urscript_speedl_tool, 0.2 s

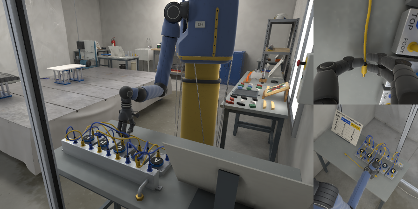R -176 584 1078, -2 100 -3, -43 -4 -90, 4, tips 0 -15 158, 15 9 159, -15 13 160. Base. Camera 605, 0 34 94, 100 0 0

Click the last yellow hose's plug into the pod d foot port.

speedl(in_tool([-0.006, -0.033, -0.086, -0.62, -0.20, 0.31]), a=5)
rq_move(255)
set_thumb([0.000, 0.000, 0.000])
set_index([0.000, 0.000, 0.000])
set_middle([0.000, -0.009, -0.001])
set_base([0.000, 0.000, 0.00])
